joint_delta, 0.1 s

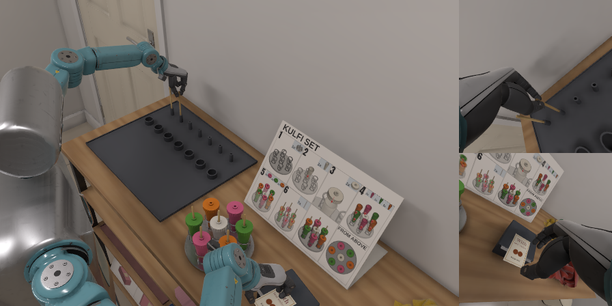R joints 101 76 -103 131 50 -71 75, 444 -318 150, 0 0 -100, 98 -19 0, 55, tips 15 12 124, 21 82 125, 4 82 126. L joints 104 58 -117 54 100 -40 8, 614 548 143, 1 0 -100, -98 -21 -1, 0, tips 15 -38 125, 16 -56 126, 6 -43 71. Torso joints 338. Base. Camera 99 -749 1083, 37 65 -67, 87 -49 1

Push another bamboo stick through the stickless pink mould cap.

R500500500500500500500501t500500500i500500500m500500500 L504501500501499496501500t500497499i500503499m500500500 B500500500
